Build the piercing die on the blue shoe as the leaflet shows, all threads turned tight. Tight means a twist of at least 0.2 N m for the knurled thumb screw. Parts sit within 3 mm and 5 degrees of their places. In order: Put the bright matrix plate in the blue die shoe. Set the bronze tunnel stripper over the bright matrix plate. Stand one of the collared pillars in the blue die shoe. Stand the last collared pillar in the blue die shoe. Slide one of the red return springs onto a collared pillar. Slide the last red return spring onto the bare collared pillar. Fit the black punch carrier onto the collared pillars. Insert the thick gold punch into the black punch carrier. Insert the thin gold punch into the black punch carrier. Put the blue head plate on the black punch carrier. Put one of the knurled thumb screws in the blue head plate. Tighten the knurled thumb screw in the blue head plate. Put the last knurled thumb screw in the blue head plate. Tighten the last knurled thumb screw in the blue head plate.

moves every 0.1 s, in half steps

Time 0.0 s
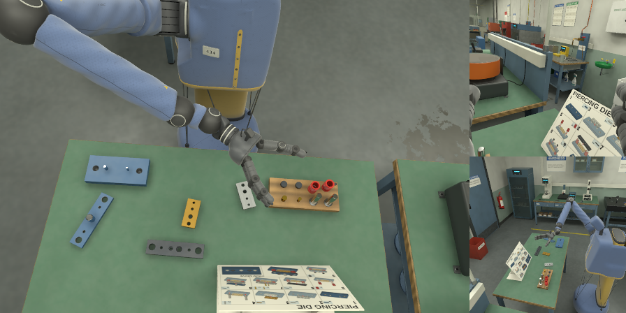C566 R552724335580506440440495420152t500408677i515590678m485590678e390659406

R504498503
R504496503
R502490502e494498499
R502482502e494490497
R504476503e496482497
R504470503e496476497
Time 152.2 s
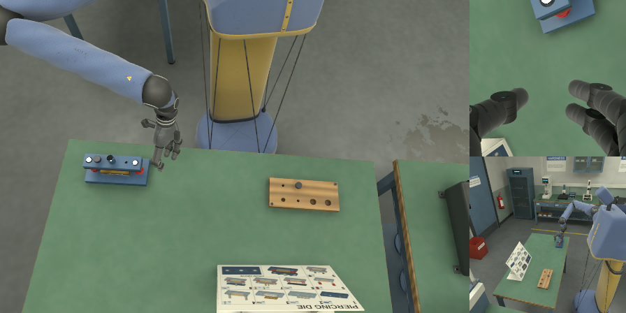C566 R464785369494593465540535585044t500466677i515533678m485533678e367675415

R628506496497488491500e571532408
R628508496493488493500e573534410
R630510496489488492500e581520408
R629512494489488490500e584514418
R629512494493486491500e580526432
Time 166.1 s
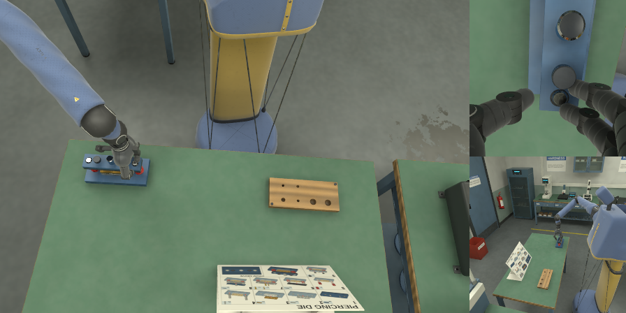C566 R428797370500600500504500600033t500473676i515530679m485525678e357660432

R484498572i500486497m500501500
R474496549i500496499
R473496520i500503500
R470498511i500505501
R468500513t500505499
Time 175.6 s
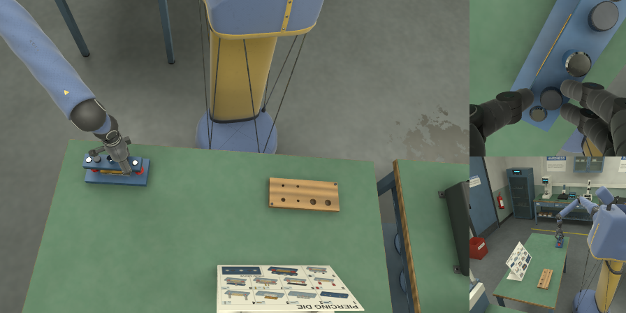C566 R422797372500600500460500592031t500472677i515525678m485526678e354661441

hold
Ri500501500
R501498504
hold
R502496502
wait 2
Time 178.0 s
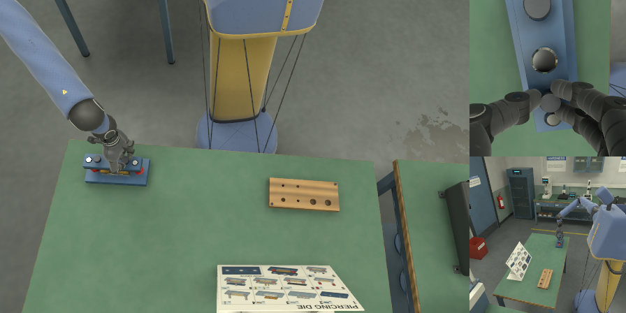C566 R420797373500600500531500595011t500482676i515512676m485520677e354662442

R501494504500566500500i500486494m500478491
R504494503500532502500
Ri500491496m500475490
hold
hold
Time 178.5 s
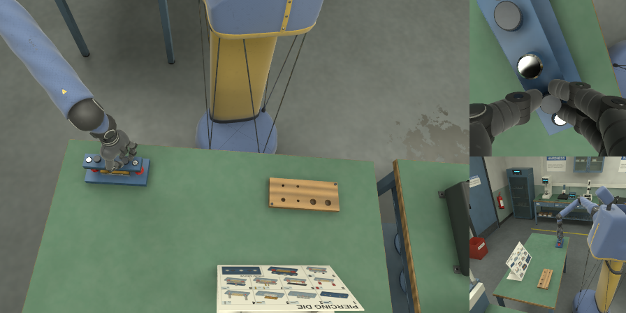C566 R420797373500600500551500586010t500483676i515510676m485521678e353662443

R506494503500524500500
R504494503500548500500e500498500
R504494503500558500500
R506494501500554500500i500494497m500473489
R506494501500534502500
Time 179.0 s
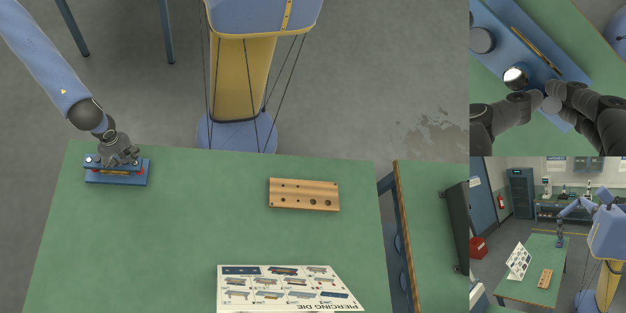C566 R420797373500600501581499559008t500484675i515506675m485523678e353662443

R506494499498514502500
R506494499t500524488m500470488
hold
Rt500519492i500498499m500477492
R506492499t500506498i500499500m500492498
R506490499t500499500i500501500m500501500
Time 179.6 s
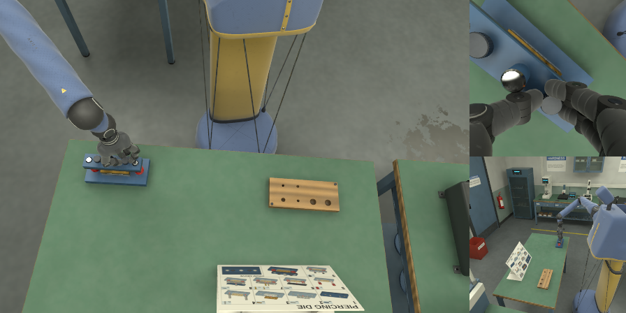C566 R420797373500600500582500557009t500483676i515506675m485523678e353662443

Rt500498500i500502500m500502500
R506486499500500500500t500497500i500504500m500503500
R504470499t500497500i500505500m500504500
R505454497t500487500i500520501m500511500
R504440499493500503500t500486501i500526502
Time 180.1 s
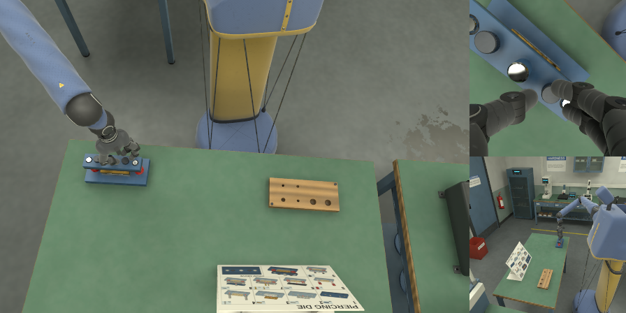C566 R420790373500600499583500556028t500474676i515517676m485531679e353661445

R502432500487500508500t500489500i500521502m500505499
R500430502480500513500t500495500i500510501m500500499
R500436500473500516500i500503501m500498500
R500438498471500518500
R502444498473498518500
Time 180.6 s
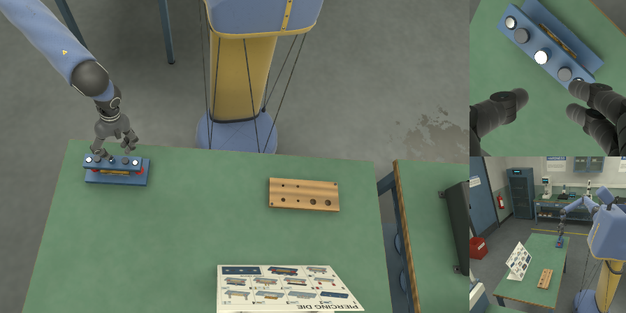C566 R419772372487596477581524553045t500466676i515533678m485533678e350660455

R502456498478498513500
R502468500484500510500
R500482500
R502492500498500502500
hold
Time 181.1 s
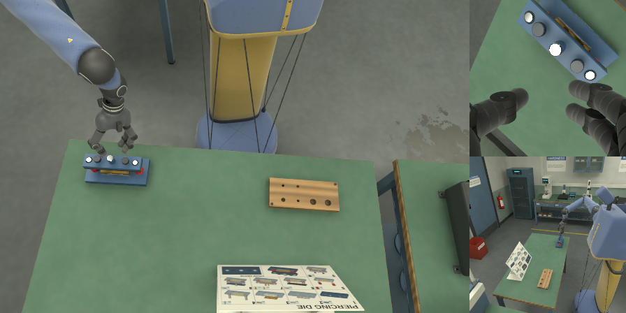C566 R419767371482593468579533551044t500466676i515533678m485533678e349660458

R503498505
hold
hold
R504496503
hold
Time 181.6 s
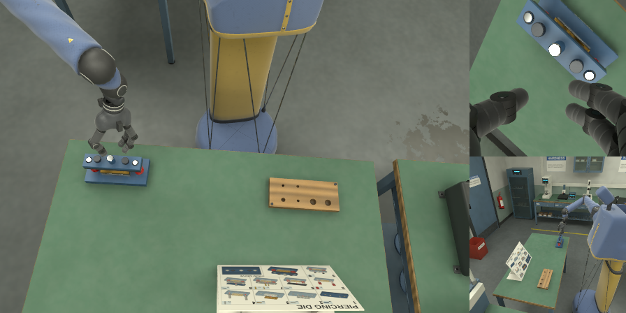C566 R419767371482593468579533551044t500466676i515533678m485533678e349660458

hold
hold
hold
hold
hold
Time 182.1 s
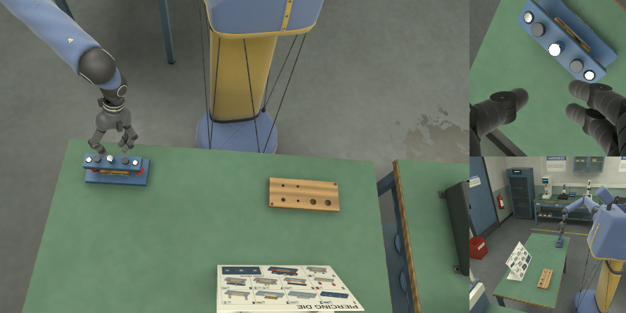C566 R419767371482593468579533551044t500466676i515533678m485533678e349660458

done
